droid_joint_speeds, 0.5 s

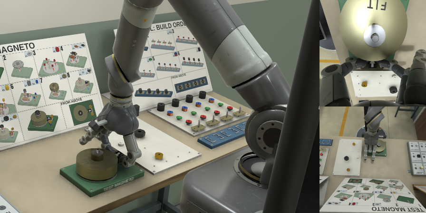R joints -25 40 -30 117 25 34 -36, 544 -22 30, 4 -6 -100, 100 -2 4, 30, tips 0 -28 158, 30 118 163, 0 25 160, -30 114 166. Torso joints 788. Camera -412 871 778, 62 -68 -40, -70 -71 11

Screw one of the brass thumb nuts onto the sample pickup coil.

[-0.03, -0.05, -0.04, 0.01, -0.05, 0.05, 0.02, 0.79, 0.000, 0.000, 0.000, 0.000, 0.005, -0.005, 0.000, 0.000, 0.000, 0.000, 0.009, -0.007, 0.000]
